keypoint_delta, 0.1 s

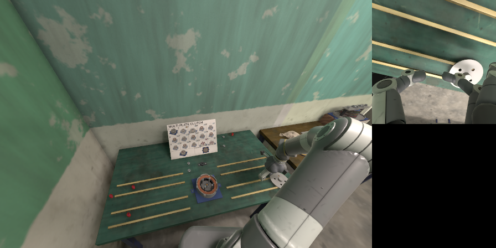R 522 782 434, -1 100 0, 91 1 41, 35, tips 0 -30 158, 30 125 157, 0 28 160, -30 125 157. Base. Camera 865, 0 63 78, 100 0 0

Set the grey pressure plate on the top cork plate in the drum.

R550506504499501496506500504t500499500i500500500m500500500r500500500 B500500500
